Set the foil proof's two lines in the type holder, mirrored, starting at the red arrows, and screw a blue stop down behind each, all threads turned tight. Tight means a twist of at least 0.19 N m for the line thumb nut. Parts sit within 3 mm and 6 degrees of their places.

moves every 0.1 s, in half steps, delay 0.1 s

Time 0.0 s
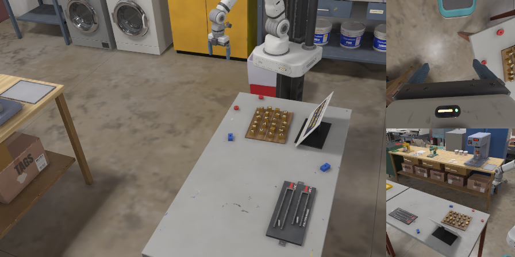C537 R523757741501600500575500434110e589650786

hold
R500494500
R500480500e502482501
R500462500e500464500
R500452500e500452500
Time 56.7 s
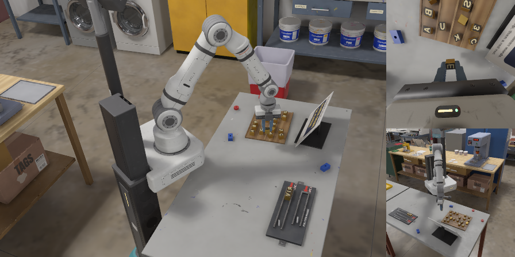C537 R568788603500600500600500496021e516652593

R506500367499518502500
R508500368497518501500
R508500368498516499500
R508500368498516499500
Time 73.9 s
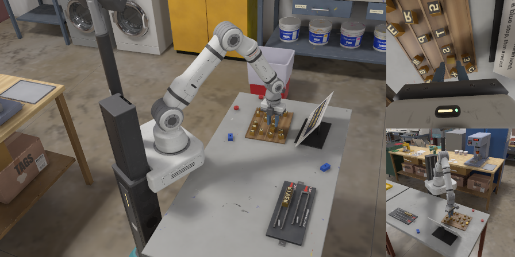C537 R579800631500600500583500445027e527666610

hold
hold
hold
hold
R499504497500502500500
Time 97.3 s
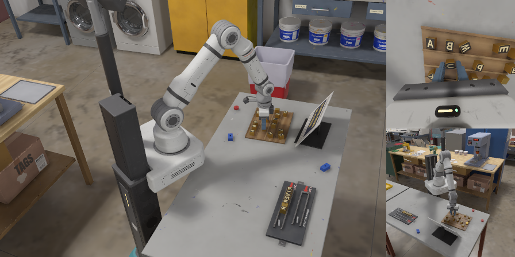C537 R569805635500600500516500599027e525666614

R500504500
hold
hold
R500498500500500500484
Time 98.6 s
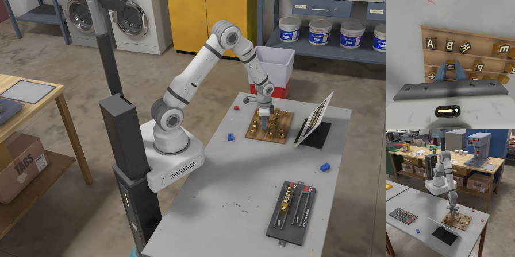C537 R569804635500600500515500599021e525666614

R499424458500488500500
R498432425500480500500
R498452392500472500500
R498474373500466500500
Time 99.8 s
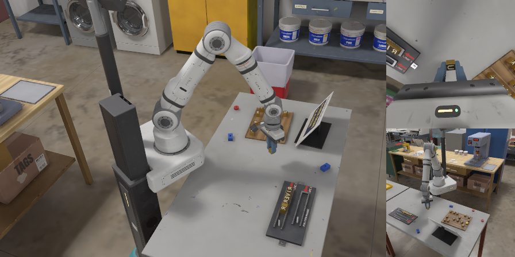C537 R567787568500600501455499589021e515651576

R498500362497462501500
R498502360498462499500
R498502360498464499500
R498500360497464501500
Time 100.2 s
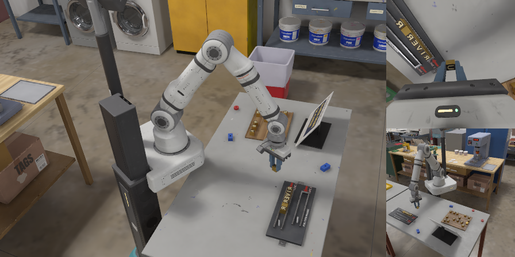C537 R566788540500600501433499574021e515653561

R500500363497464501500
R498504367498464499500
R498510379498468499500
R499518396498472499500
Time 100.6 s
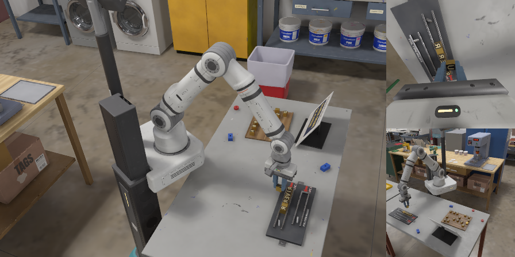C537 R565788512500600501416500555021e514657547

R500528424498478499500
R500534449498486499500
R501538473
R502536488500498500500
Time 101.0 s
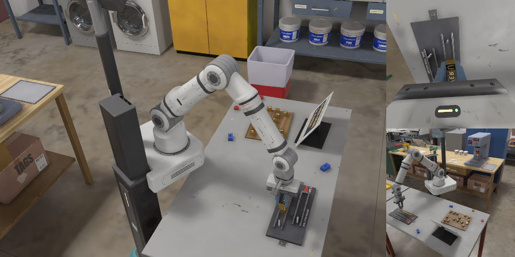C537 R565794498500600500410500543021e516664537

R501532498
R500526500
R500516500
R500508500
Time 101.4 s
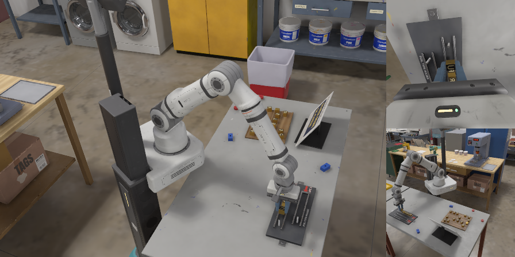C537 R565800497500600500409500542021e519668534

hold
hold
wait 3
R500502500
R500508500
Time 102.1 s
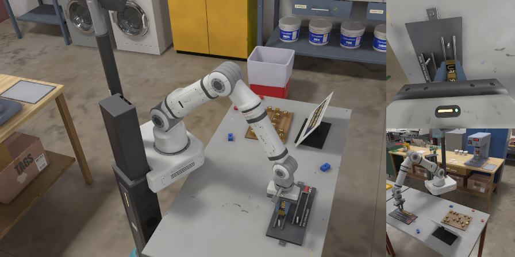C537 R565801497500600500409500542021e519669534

R500514500
R500518500
R501516503
R501512503
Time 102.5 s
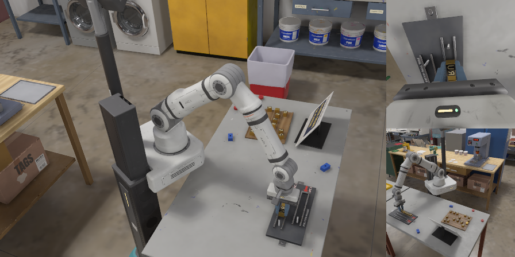C537 R565804497500600500409500542021e520671533

R501508503
R501504503
hold
hold
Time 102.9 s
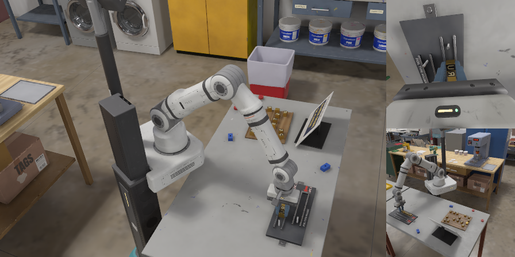C537 R565805498500600500409500542021e521672533

hold
R500500500
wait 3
R500500500500500500510
R500500500500500500506
hold
hold
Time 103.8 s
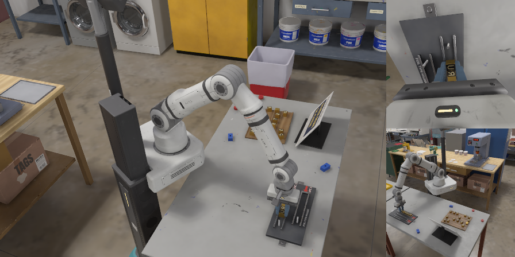C537 R565805498500600500409500542026e521672533

R500496500
R500490500
R501476504500498500500
R502454513500496500500
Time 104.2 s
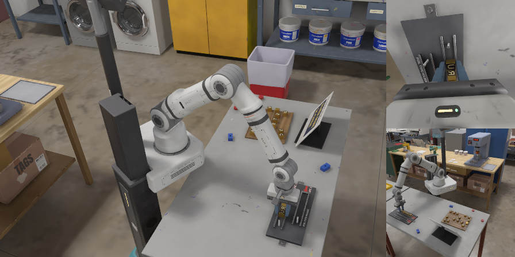C537 R565804498500600500409500542027e521671533

R506440534500490500500
R513440568500482500500
R521456600499474502500
R527476621499470502500
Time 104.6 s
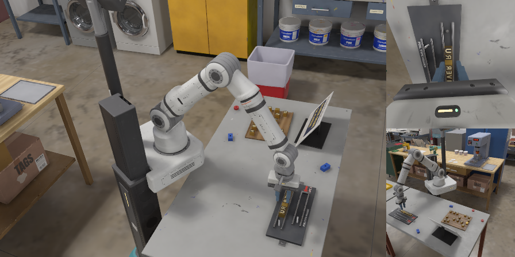C537 R567793508500600500406500534027e518664540

R528490632500466500500
R527496633500464500500
R528500636500464500500
R530500637502466501500
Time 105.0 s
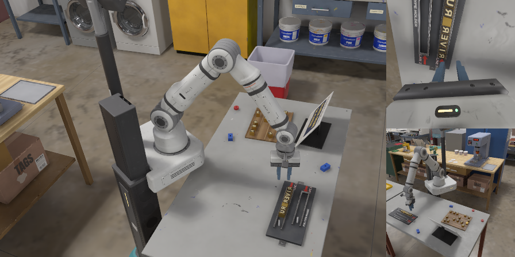C537 R573790534500600499400500510027e520658555

R528500636502466501500
R529500634503466499500
R529500634501464498500
R528500636500464500500
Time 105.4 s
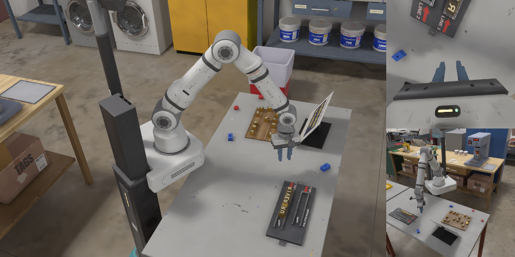C537 R580791562500600500401500485027e523657570

R528500636502466501500
R528500636502466501500
R529500634503464499500
R529500634501464498500
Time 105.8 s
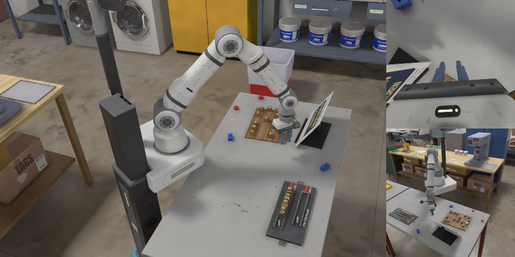C537 R586791590500600499408500461027e526659585

R529500634500466500500
R529500634502466501500
R528500636502466501500
R529498634502466501500
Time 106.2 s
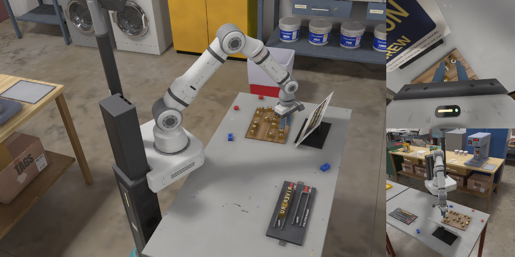C537 R592791618500600499421499439027e529664599

R527500633500464500500
R526502629501466498500
R525506622503468499500
R522512604502474501500
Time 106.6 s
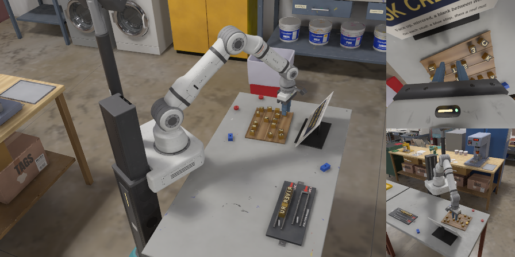C537 R598791645500600499438499422027e531672614

R517522582500480500500
R512530553500486500500
R507532530503490499500
R504530512
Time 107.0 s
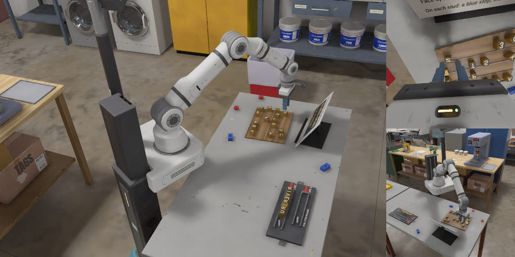C537 R601796660500600499449499414027e534682623

R501524504
R499514502
R500506500
hold
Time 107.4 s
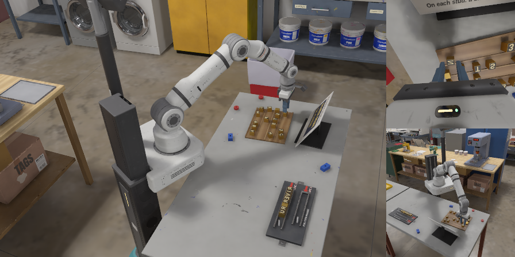C537 R602800662500600500450500413027e536686625

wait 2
R500502500
R500508500500502500500
R500516500
R500522500
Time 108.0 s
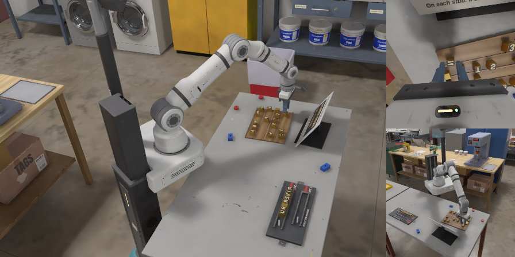C537 R602801661500600500450500413027e536687625

R498522499
R500518500
R500510500
R500506500
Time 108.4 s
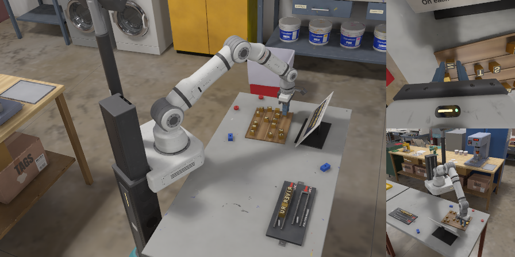C537 R602805661500600500450500414027e537689626

hold
R498500499500500500484
hold
R500500500
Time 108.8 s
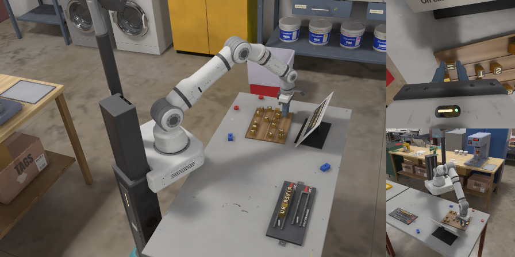C537 R601806661500600500450500414024e537690626

hold
hold
hold
R501492498
R501480498
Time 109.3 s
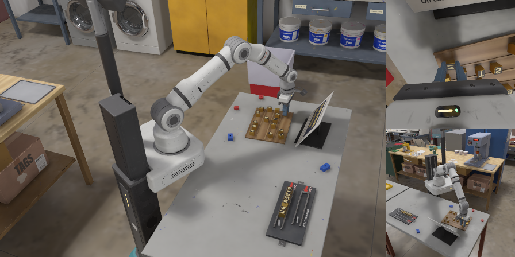C537 R601806662500600500450500414021e537690626

R499456496
R496436488500502500500
R490424461500510500500
R485430432500518500500
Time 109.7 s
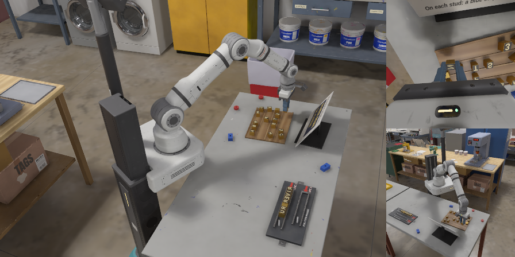C537 R601797660500600500449500414021e535684624

R479450400499524502500
R474472382499530502500
R473488373500532500500
R472496370498532499500
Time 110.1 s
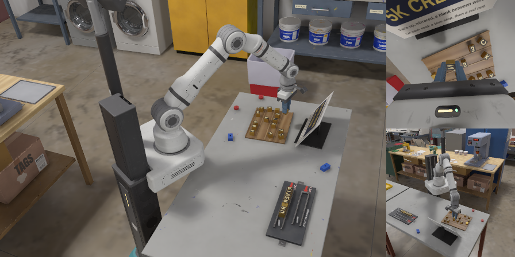C537 R597788639500600500434500425021e530671613

R470500370497532501500
R472500370499532502500
R472500368500532500500
R472498368500534500500
